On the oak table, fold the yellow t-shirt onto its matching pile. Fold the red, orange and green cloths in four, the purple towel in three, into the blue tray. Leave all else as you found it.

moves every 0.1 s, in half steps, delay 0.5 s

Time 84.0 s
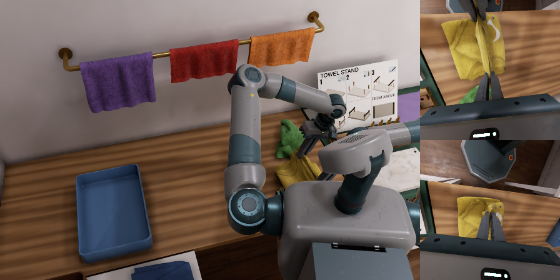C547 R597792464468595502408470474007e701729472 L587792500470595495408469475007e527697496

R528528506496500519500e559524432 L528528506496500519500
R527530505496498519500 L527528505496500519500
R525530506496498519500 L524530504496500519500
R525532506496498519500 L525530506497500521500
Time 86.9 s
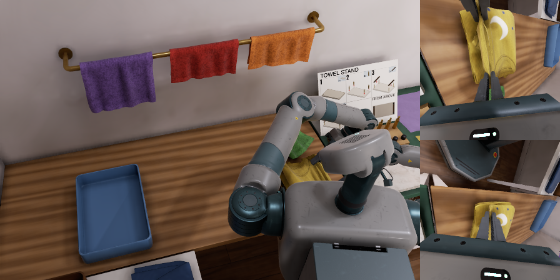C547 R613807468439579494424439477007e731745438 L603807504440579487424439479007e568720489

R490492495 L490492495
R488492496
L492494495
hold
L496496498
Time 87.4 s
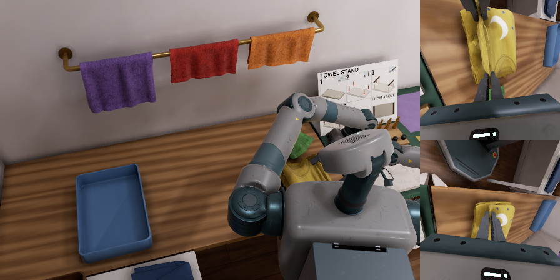C547 R613808468438578494425438477007e732745438 L603808504440579487424438479007e569721489

hold
hold
hold
hold
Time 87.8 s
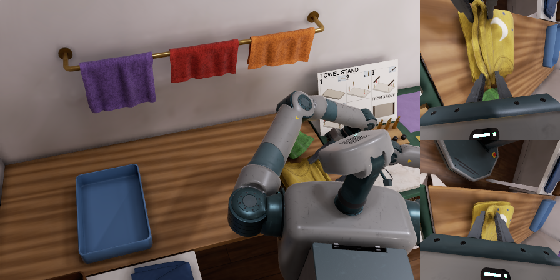C547 R612807468438578494425438477030e731745438 L602807504440579487424439479030e568719489

L496498498
hold
hold
L497498499
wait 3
R510496501503500486500 L510498501503500486500
R524496504507500474500 L524496504507500474500
R533494507510502463500 L533494507510500463500
R539496509511502458500 L539494509511500458500
R544496513513502456500e474460545 L544496510513500456500
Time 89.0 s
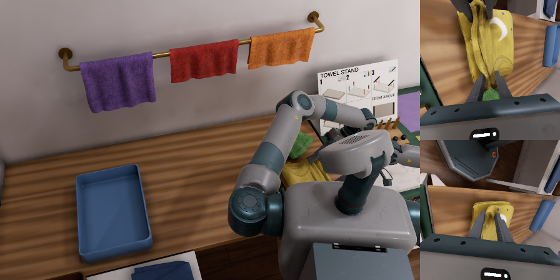C547 R612807468438578493425438477030e731745439 L602807504440579487424438479030e568719489

R548496512513502456500e476456544 L548496512513500456500
R549492514511502458500e471462544 L549492510511502458500
R545484512510504460500e476462541 L544482510509502461500
R533468507507502467500 L533466507507500467500
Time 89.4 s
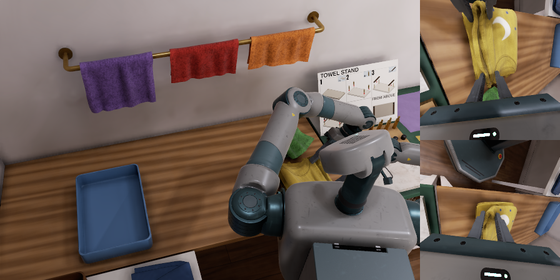C547 R615806468446584496419447475030e730743441 L605806505448585490418447477030e564716491

R519454504507502474500 L519452504506500475500
R500446500506502480500 L501446497504500481500
R482446495504500483500 L481446493504500483500e442458506
R470448490503500486500 L470448490505500485500e435460506
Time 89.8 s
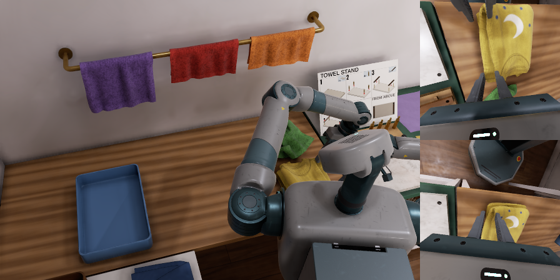C547 R623806470467594502409469474030e726736448 L612806507469595496408469475030e555712494

R462450489503500486500 L462448489503500486500e431458503
R461450487503500486500 L459450488503500486500e428466503
R461450487503500486500 L459450488501500487500
R459450488504500488500 L459450488502500489500
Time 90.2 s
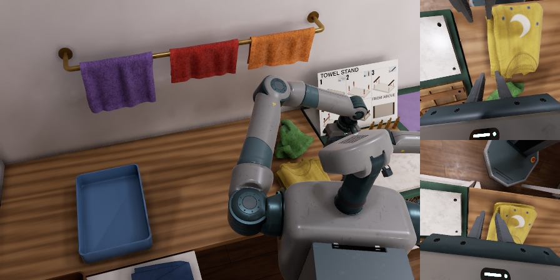C547 R627800472483598506405485474030e722730454 L616800508484599500405485475030e547707495

R462454489502502489500 L462452489502500489500
R472466489502502492500 L472466489
hold
R492492495501500497500 L492492495
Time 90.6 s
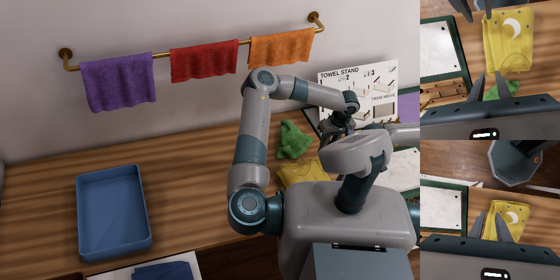C547 R622792470490599508404493474030e713723463 L611792506492600502404493474030e536700496

hold
R499498498
hold
R493498497 L493496497
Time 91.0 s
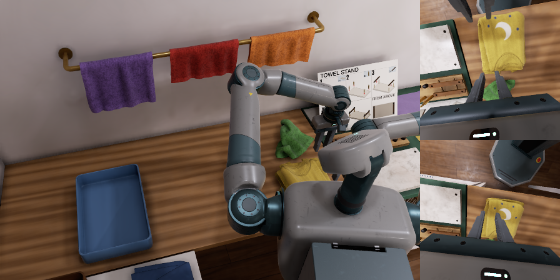C547 R617786469496599510403498474030e702716471 L606786505498600504403499474030e525695495

R476506496497500499500 L470486498502504499500
R455516496494500499500 L442476499503508501500
R437522495492500498500 L419468499503512501500
R427526494492500498500e424516541 L407466499504514502500e416476487
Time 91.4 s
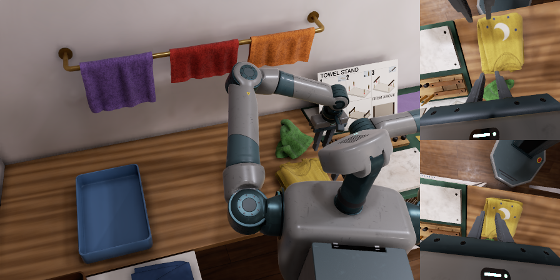C547 R616784469498599510403500475030e701715472 L605784505499600504403500474030e524695495

R426526492492500498500 L405464499504514502500e413474482
R426526492493500497500 L406464498504514502500e413476479
R428526491493500497500 L407462499504514502500e412482477
R429526493494500499500 L407464499504514502500e413484475
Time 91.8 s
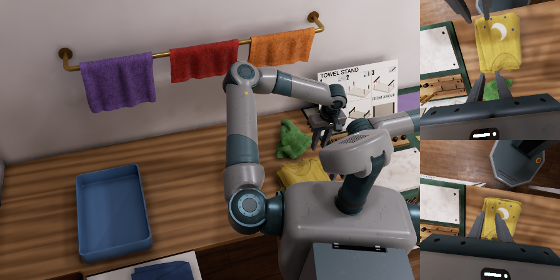C547 R613785468498600509403500474030e698716474 L602783505499600504403500476030e520694495

R437526495494500499500 L407466502505516504500e414486472
R450526496496500500500 L406470505506518506500e415488471
R466526498 L404474509509522506500e419492469
R478526499498500501500 L404476513513524509500e419492466
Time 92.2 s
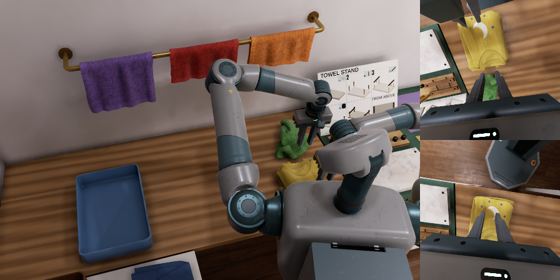C547 R602790468499600504403500474030e685718481 L587778505499600507401500483030e506689492

R486526500 L404478516513524509500e420496463
R488524500 L404480516514526510500e422498462
R489524502 L403480519514526510500e419500459
R492522503 L408482516514524510500
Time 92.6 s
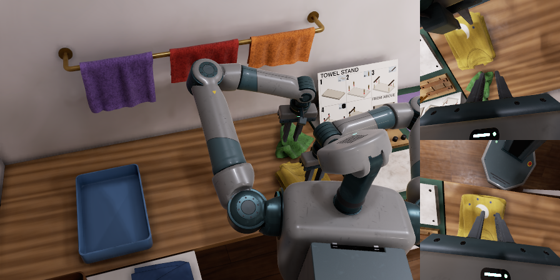C547 R591794467501600501403501474030e673722485 L572772506498600510400499492030e492686488

R494516502 L434486511509518506500
R497510499
L487494501504504502500
hold
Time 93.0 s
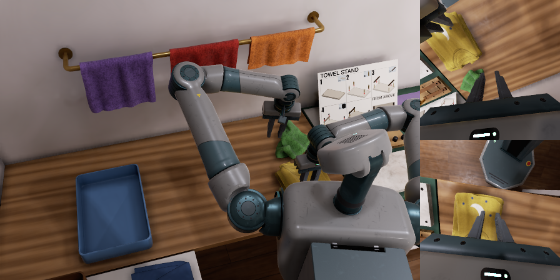C547 R588798467500600500403500474030e670725486 L559769508496599516400496504030e478685482

L501498497
hold
hold
hold
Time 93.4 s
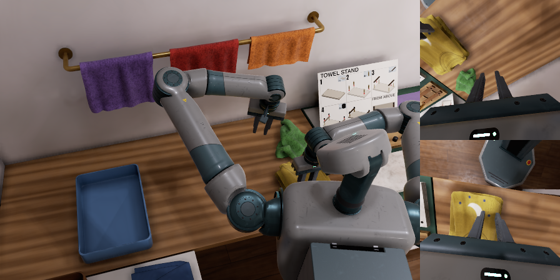C547 R587801468500600500403500474030e669727486 L545767511495597523402491516030e468686476

R503498498 L503498498
L506498498
hold
hold
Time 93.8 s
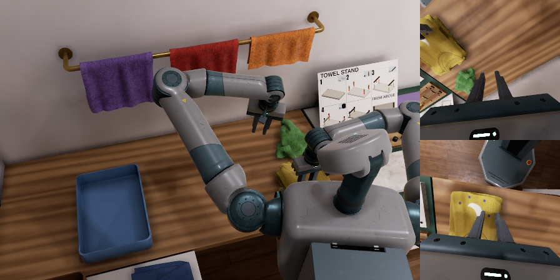C547 R587802468500600500403500474030e669728486 L544767511494597524402490516030e467685476

R502498499
hold
hold
R502508499
R501518497
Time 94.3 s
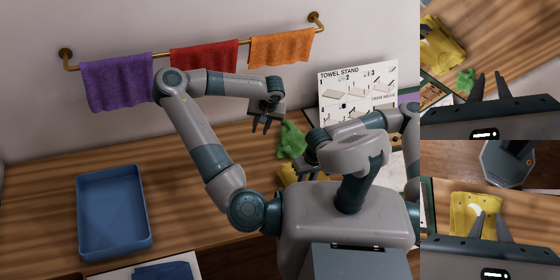C547 R587802468500600500403500474030e669728486 L545767511494597524402490516030e468685476

R502528496
R501530497
R502532499
R502530499
R502522499
hold
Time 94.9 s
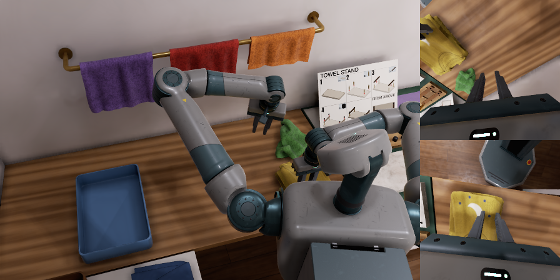C547 R587803468500600500403500474030e669728486 L545767511494597524402490516030e468685476

hold
R501502497
hold
hold
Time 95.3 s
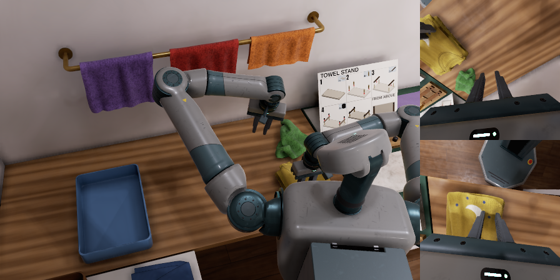C547 R587808468500600500403500474030e669732486 L545767511494597524402490516030e468685476

R501464497
R503428501
R506402517503500501500
R510396534507500503500
R513398551511500502500
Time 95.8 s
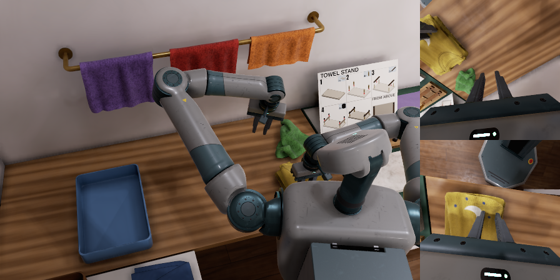C547 R587810468500600500403500474030e669733486 L545767511494597524402490516030e468685476

R517402560511500502500
R519414575514500503500
R524426587514500503500
R526438597517500504500e539462483
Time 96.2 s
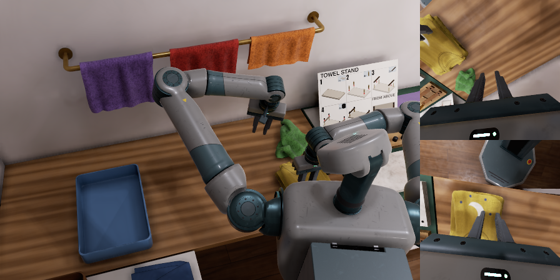C547 R588799469500600501403500474030e670728486 L545767511494597524402490516030e468685476

R526442602517500504500e539466483
R527444603518500505500e536470482
R527446599518500505500
R522460572
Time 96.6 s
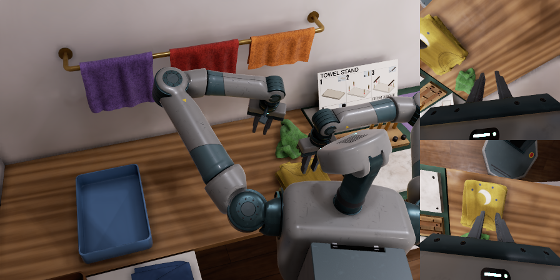C547 R590784480498600507403500474030e674717485 L545767511494597524402490516030e468685476

hold
R505490516504500500500
hold
hold
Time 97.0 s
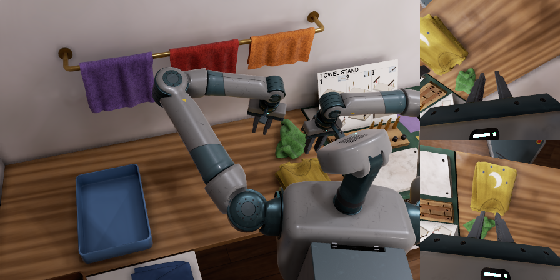C547 R594775496496599515403500474030e681711482 L545767511494597524402490516030e468685476

R501498497
B500500501
B498500508
B494501521
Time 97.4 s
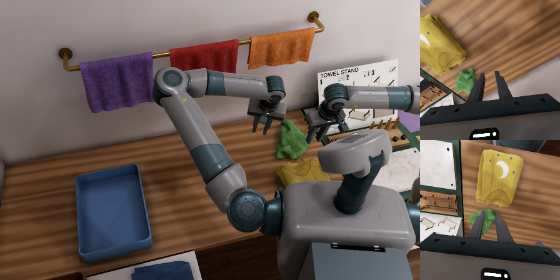C547 R596772503495598519403500474030e684709480 L545767511494597524402490516030e468685476

B490501535
B486501548
B483501559
B481501566
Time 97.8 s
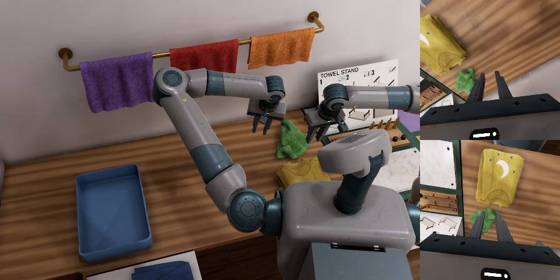C547 R595772503495598520403500474030e683708480 L544767511494597524402490516030e468685476

B480501570
B480501571
B481501569
B482501563
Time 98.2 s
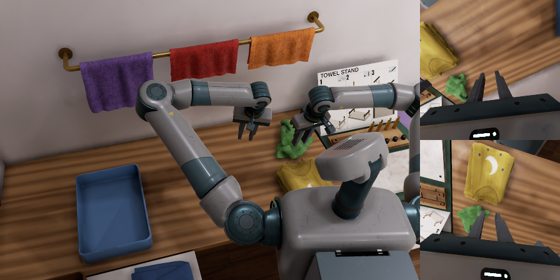C547 R579772499492598519407500462030e671708486 L527767500491597523401490504030e457685460

B485502554
B488501543
B492501530
B496500515
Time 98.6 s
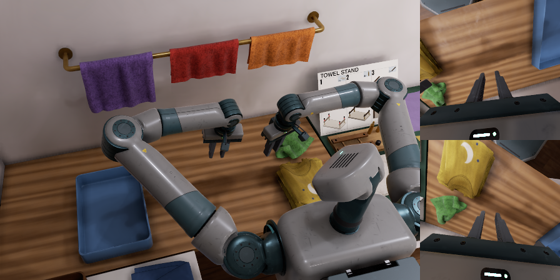C547 R554772489489598518416500446030e644708494 L503767480487597521402490486030e440685424

hold
hold
hold
hold
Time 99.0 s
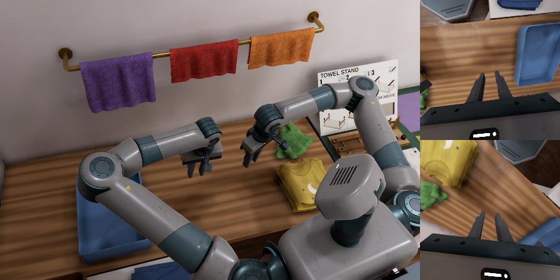C547 R533772476487598516426501433030e622708496 L484767459484597519405490469030e432685393

L500492512507512507500
L498486530513524513500
L497482544519534519500
R503500501 L496480550522538519500
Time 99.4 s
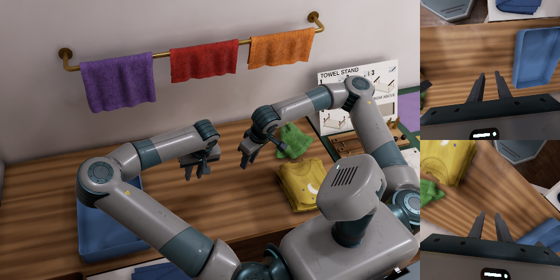C547 R531772474486598515428500431030e618708496 L482767456483597518406490467030e432685388

L496480550523538521500
L497480547523538521500
L497480547523538521500
L498478549523540521500
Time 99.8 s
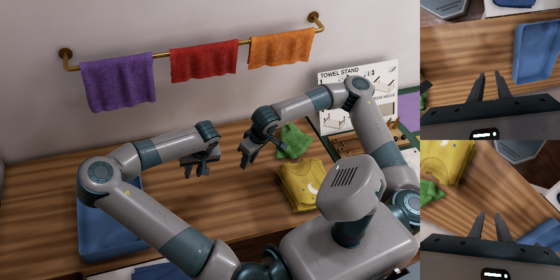C547 R530772474486598515428500431030e618708496 L482766458481595523404487473030e432685388

L498478549523540521500e493508493
L498478549523540521500e494504490
L499478548523538521500e491508489
L500476549523538521500
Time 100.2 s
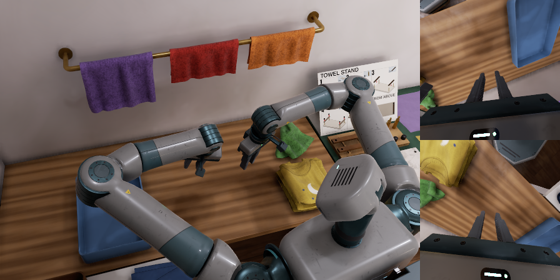C547 R530772474486598515428500431030e618708496 L481763466477589539403478492030e432685388

L501476547524536523500
L500476545523534526500
L497476540522528531500
L495474536521522537500
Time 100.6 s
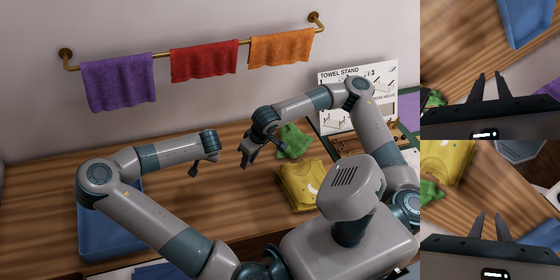C547 R531772474486598515428500431030e618708496 L480760473477582552405469508030e431686387

L495472536520518539500
L496472535521516541500
L495472534520516542500
L497472533521516544500e513500527
